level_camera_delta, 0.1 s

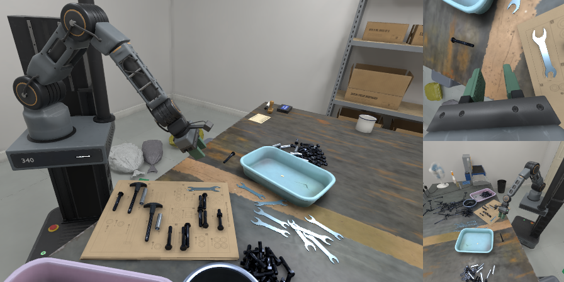R -16 438 754, 57 80 17, -9 26 -96, 36. Camera 540, 3 46 88, 100 -6 0

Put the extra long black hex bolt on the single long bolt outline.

R520500520499481499500
